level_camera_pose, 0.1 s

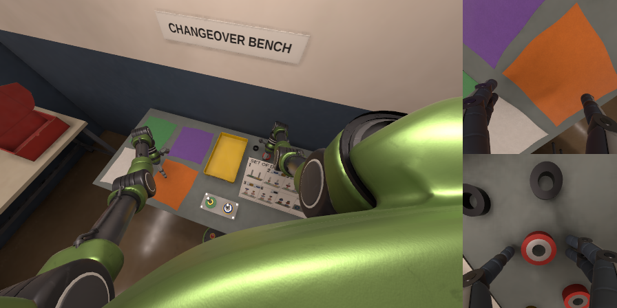R 248 958 497, 0 100 0, 53 0 85, 80, tips 0 -49 145, 12 48 146, -12 48 146. L -416 858 376, 0 100 0, 37 0 -93, 126, tips 0 75 145, 12 -74 147, -12 -74 147. Base. Head -22 62. Camera 981, 0 88 47, 100 0 0
R562740374500600500553500585080t500500500i500500500m500500500 L396714344500600500537500407126t500500500i500500500m500500500 B500500500 E500500

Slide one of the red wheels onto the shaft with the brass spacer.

R562741374500600500553500585080
